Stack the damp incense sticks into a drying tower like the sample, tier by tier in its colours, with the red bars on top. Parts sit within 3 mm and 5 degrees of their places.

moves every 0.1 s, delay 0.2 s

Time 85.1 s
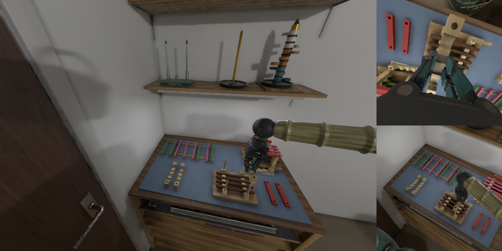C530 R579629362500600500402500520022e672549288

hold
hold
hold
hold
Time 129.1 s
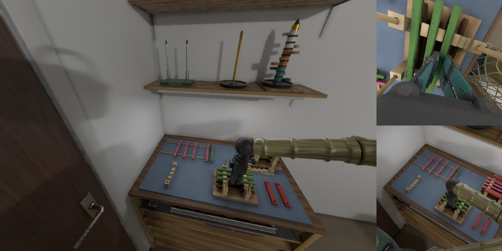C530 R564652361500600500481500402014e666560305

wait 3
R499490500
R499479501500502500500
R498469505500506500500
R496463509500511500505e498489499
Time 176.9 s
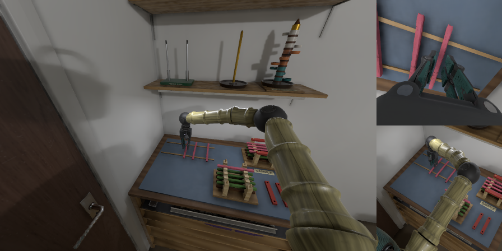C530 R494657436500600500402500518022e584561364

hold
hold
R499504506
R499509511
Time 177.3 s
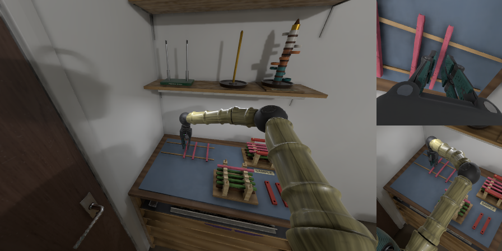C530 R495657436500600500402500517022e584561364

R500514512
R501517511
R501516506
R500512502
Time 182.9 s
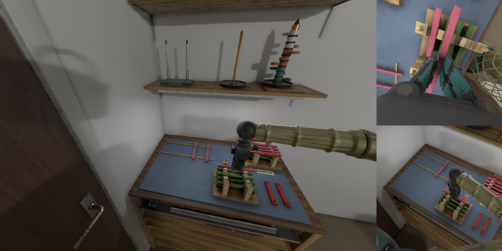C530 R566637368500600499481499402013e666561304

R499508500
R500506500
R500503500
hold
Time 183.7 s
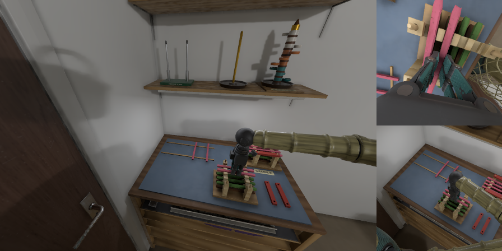C530 R566645368500600500481500402013e666564305

hold
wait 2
R500491500
R499480501500501500500
R494469506500506500500
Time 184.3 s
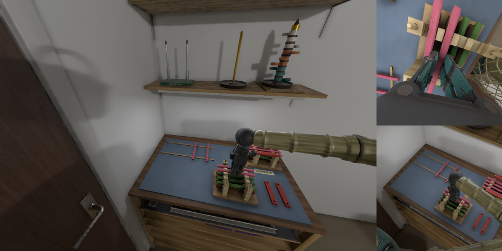C530 R566644368500600500481500402018e666564305

R488465513500511500505
R480471523500515500500
R475481529500518499500e474482531
R472490534500520499500e471486535
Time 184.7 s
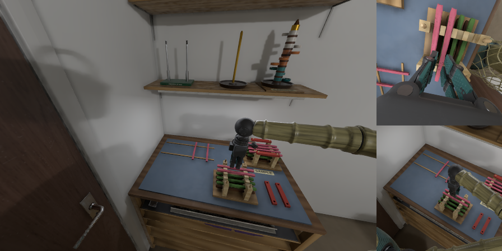C530 R562631372499600500470500405023e665559307

R471497535500520500500e470488534
R471502535500519500500e470491533
R471506534501519500500
R471509535501520500500
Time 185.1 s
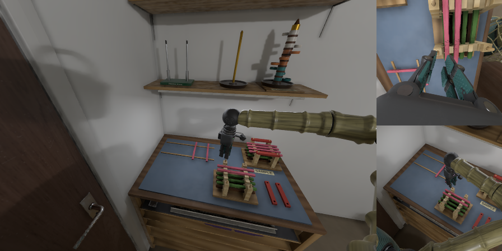C530 R550628387500600499443500418023e653552320

R471511535501520500500
R472512534501520501500e468501528
R472514533501520501500e468505527
R473516533501520500500e467505526
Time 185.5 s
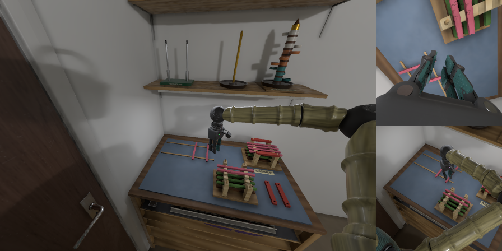C530 R538632401501600499422500437023e638549334

R473516534501519500500e466505525
R473518533501519500500e465507524
R474519532501519500500e465507522
R475521531501520500500e466511521
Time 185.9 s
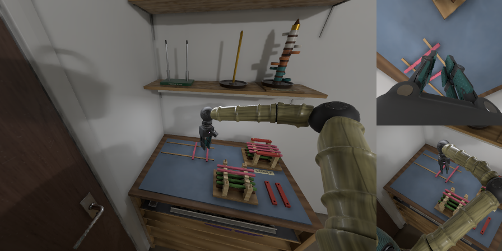C530 R526639416500600499407500463023e623551346

R476522530501520500500
R479524526501519500500
R483524521502519500500
R491520512502518500500e485510508
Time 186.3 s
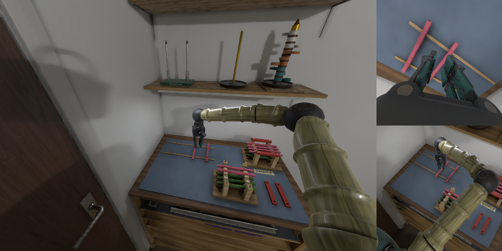C530 R515648429500600499400500492023e607555355

R497516504501516500500e494509504
R501512500501511500500
R501507500501506500500
R500503500
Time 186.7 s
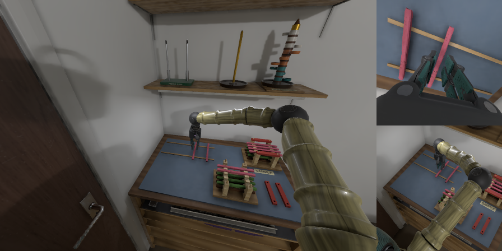C530 R511656433500600499401500517023e599559359

hold
hold
hold
hold
R499503505
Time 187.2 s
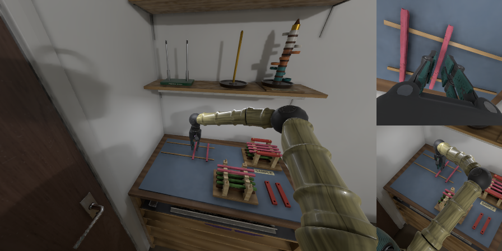C530 R511657433500600500402500520023e599559359

R498508511500499500500
R499514513
R501518511
R502516506e497512503
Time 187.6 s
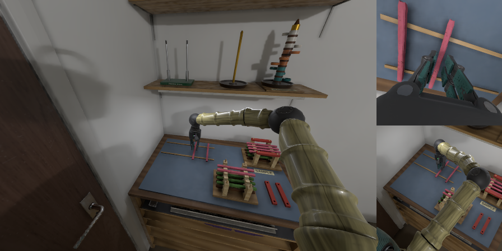C530 R511659436500600500402500519023e597561360

R501511502
R500508500
R499505500
R499502500
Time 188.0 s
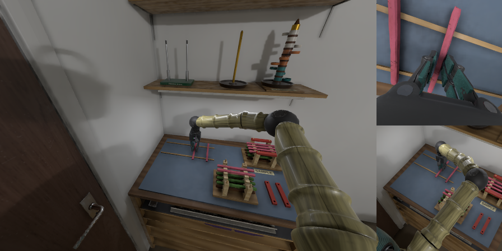C530 R511666438500600500402500519023e595565362

hold
R500500499500500500489
hold
hold
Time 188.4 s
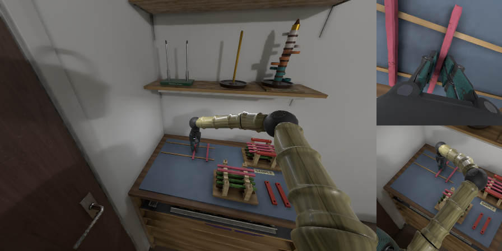C530 R511667439500600500402500519023e595566362

hold
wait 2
R499489500
R500478499500499500500
R503464495500494500500e511485494
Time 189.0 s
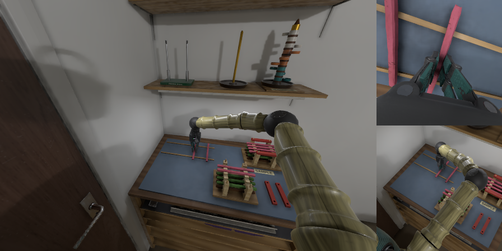C530 R511667438500600500402500519013e595566362

R506455490500489500500e518480490
R512452483500485500500e524476486
R515457475499482500500e529477483
R520463469499481500500e535481480
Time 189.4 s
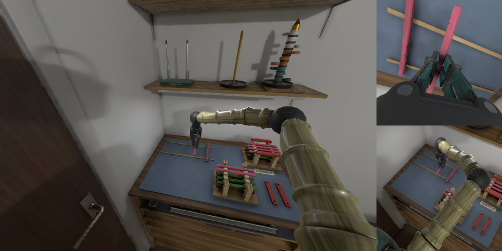C530 R513653437500600500401500510013e599559359

R523469465499481500500e537484478
R526474462499480500500e540488475
R526478460499480500500e539491474
R527483458499480500500e539494473
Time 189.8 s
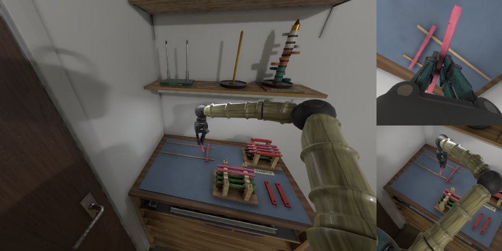C530 R521637424500600501401500483013e614550351

R528486457499480499500e539497472
R528489456499480499500e539499470
R528491456499480500500e538502469
R529494456498480500500e537505468
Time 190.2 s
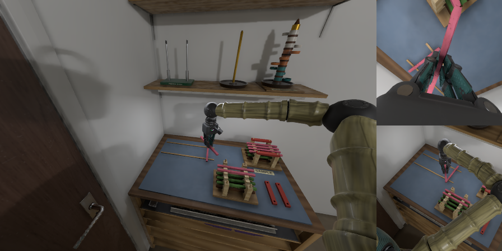C530 R533628407500600501411500455013e631547339

R529495455498480500500e537507466
R529498455499481500500e535510465
R529499455499481499500e534512464
R529501455499480499500e533515463
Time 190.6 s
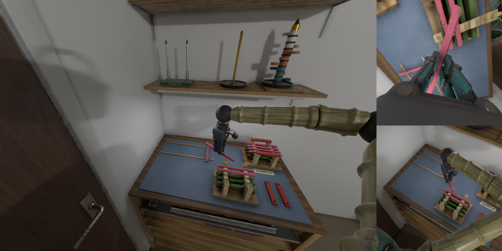C530 R546625388499600500428500431013e648549325

R528502457499480500500e532516461
R525505462499480500500e526515465
R520507468499480499500e522517471
R512510480499481499500
